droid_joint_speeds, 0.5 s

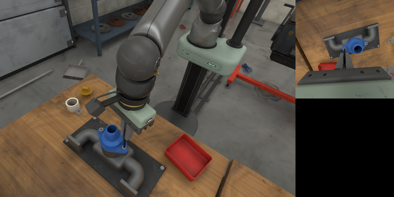R joints 0 58 15 50 -15 68 -157, 751 77 183, 9 -1 -100, -17 -98 0, 5. Torso joints 594. Base. Camera 944 229 583, -60 -33 -73, -58 81 11

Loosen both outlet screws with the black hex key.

[-0.04, -0.15, -0.14, 0.16, 0.12, -0.02, 0.36, 1.00, -0.002, 0.000, 0.000, 0.000]
